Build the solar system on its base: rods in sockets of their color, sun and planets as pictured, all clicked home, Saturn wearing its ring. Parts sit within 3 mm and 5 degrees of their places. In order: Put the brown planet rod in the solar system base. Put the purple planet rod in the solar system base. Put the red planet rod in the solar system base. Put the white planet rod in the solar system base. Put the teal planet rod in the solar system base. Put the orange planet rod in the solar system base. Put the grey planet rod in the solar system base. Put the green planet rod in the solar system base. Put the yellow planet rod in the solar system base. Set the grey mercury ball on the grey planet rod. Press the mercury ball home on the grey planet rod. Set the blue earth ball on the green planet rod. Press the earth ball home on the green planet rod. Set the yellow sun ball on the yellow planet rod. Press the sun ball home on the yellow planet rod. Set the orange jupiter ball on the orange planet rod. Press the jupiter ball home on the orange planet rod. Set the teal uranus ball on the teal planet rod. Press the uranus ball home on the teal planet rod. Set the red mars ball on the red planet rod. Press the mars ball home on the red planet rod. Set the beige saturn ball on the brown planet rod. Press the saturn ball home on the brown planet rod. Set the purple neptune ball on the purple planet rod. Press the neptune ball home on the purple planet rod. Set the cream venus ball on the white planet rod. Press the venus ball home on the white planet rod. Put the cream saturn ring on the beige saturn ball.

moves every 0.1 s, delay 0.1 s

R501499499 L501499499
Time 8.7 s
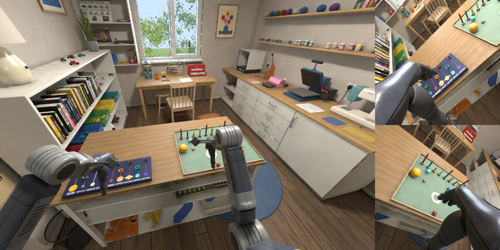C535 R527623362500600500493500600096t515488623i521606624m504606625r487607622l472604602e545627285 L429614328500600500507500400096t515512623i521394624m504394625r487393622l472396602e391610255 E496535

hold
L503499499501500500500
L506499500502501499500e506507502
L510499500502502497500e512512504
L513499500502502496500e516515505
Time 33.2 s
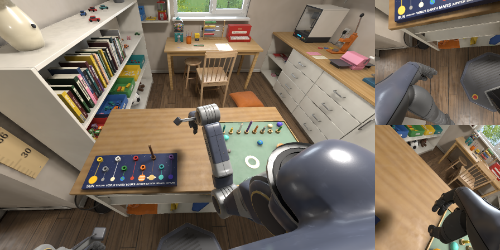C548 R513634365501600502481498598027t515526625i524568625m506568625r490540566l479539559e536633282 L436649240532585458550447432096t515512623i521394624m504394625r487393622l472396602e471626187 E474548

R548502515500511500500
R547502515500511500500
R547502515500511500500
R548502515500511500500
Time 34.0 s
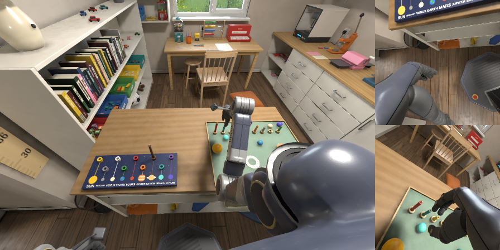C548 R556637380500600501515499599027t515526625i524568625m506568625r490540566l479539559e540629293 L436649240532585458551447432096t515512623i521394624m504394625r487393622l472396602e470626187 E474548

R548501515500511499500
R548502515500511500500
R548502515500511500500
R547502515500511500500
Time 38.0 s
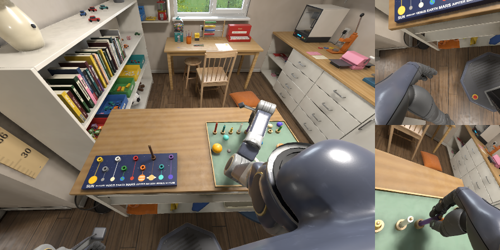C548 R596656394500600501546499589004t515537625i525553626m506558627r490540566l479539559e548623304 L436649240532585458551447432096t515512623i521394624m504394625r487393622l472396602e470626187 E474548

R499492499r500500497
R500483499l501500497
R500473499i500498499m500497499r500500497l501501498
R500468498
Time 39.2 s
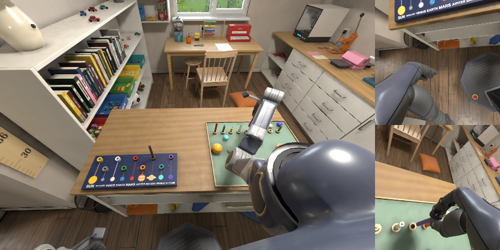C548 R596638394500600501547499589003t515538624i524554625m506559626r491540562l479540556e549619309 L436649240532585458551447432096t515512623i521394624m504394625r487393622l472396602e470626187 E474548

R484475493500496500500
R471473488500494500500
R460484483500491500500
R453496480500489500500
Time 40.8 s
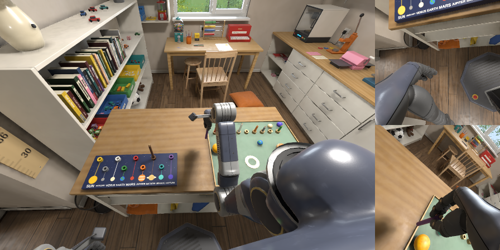C548 R520632362503600502486499599003t515538625i524553625m506559626r490541561l479540555e536633281 L436649240532585458550447432096t515512623i521394624m504394625r487393622l472396602e470626187 E474548

R452503479500488500500
R452502479500488500500
R453502480500489500500
R453502480500489500500
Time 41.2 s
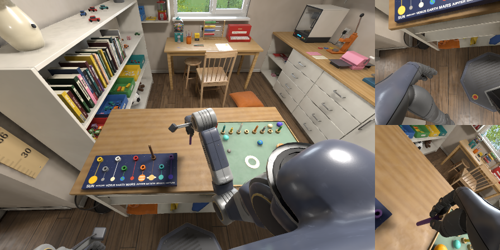C548 R499634353503600502469499595003t515538625i524553625m506559626r490541561l479540555e535634278 L436649240532585458550447432096t515512623i521394624m504394625r487393622l472396602e471626187 E474548

R453502480500489500500
R457501481500490500500
R468501485500492500500
R479500491500495500500
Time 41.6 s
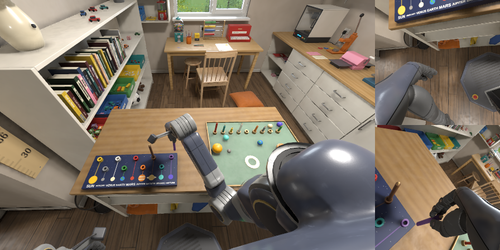C548 R480635345504600503455499589003t515538625i524553625m506559626r490541561l479540555e533633279 L436649240532585458550447432096t515512623i521394624m504394625r487393622l472396602e471626187 E474548

R490500495
R498500498500499501500
hold
hold
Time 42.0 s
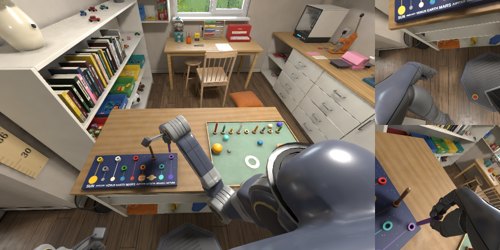C548 R478635344503600503453499588003t515538625i524553625m506559626r490541561l479540555e532633279 L436649240532585458550447432096t515512623i521394624m504394625r487393622l472396602e471626187 E474548

hold
hold
R502500499
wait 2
R501499500
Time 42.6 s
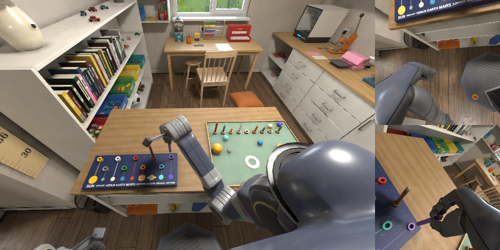C548 R478635344503600503453499588003t515538625i524553625m506559626r490541561l479540555e533633279 L436649240532585458550447432096t515512623i521394624m504394625r487393622l472396602e471626187 E474548

hold
hold
R500507499
R500515499500500499500
R500521499
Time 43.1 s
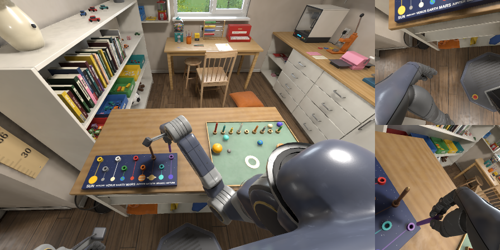C548 R478637345503600503453499588003t515538625i524553625m506559626r490541561l479540555e534634277 L436649240532585458550447432096t515512623i521394624m504394625r487393622l472396602e471626187 E474548

R500525499
R501522500
R501517500501500500500
R500513499
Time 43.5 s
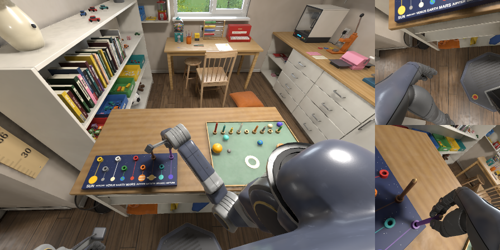C548 R478647345504600503453499588003t515538625i524553625m506559626r490541561l479540555e537635273 L436649240532585458550447432096t515512623i521394624m504394625r487393622l472396602e471626187 E474548

R500511499
R501506499
hold
hold
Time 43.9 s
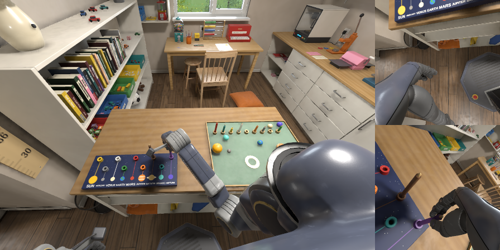C548 R478651345504600503453499588003t515538625i524553625m506559626r490541561l479540555e538635271 L436649240532585458550447432096t515512623i521394624m504394625r487393622l472396602e471626187 E474548

hold
Rt500502499i499500500m500498499
Rt500499500i500499500m500499500
Rt500498500i500502500m500502500
Rt500497500i500503500m500503500
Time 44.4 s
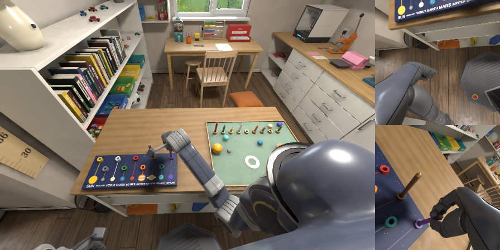C548 R478651345504600503453499588005t515536625i524554625m506559626r490541561l479540555e538635271 L436649240532585458550447432096t515512623i521394624m504394625r487393622l472396602e471626187 E474548

Rt500497500i500505500m500505500
Rt500493500i500510500m500507500r500500501l500500501
Rt500492500i500510500r500500502l500499502
Rl500499504
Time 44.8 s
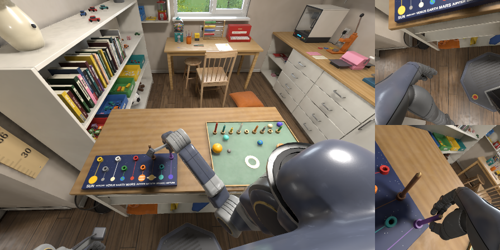C548 R478651345504600503453499588020t515530625i524563625m506566626r490541562l478540556e538635271 L436649240532585458550447432096t515512623i521394624m504394625r487393622l472396602e471626187 E474548

Rr500500502l501499503
Rm500500499r500500502
R500495499r500500502l500500501
R500488499r500500502l500500501
